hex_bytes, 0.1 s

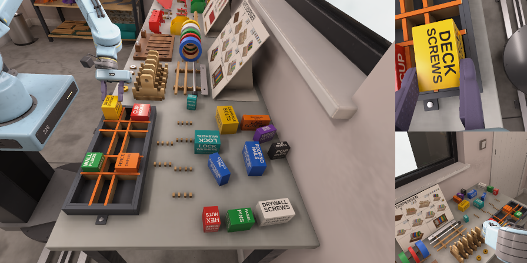R -275 423 538, 2 68 -73, -100 0 -2, 40. Base. Camera 510, 4 73 69, 100 -6 0

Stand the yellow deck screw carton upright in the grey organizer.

7E97FF81A800800800A37800800800
